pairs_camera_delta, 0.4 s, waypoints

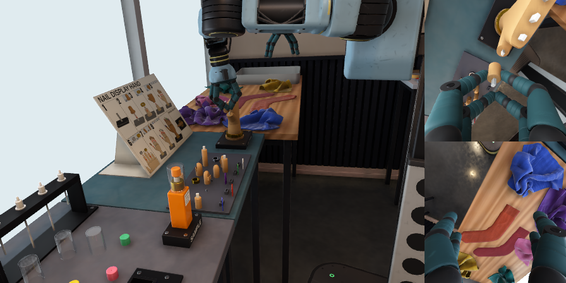R 307 -390 1385, 7 93 36, -96 16 -24, 112, tips 19 -66 131, 19 66 131, -19 66 131, -19 -66 131. L 50 -116 1029, 19 92 34, 96 -25 15, 14, tips 18 13 130, 19 -17 131, -19 -5 127, -19 5 127. Base. Camera 1275, -7 -93 -36

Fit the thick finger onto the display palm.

R: position x=-1 y=+0 z=+0 | L: position x=+8 y=-5 z=+20 rotation rx=+0.8 ry=+1.0 rz=+0.4 grip=-14 thumb thumb_x=+0 thumb_y=-18 thumb_z=-9 index index_x=-1 index_y=+32 index_z=-19 middle middle_x=+0 middle_y=+21 middle_z=-13 ring ring_x=+0 ring_y=-20 ring_z=-13 | base forward=+0 left=+0 turn_left=+0.0
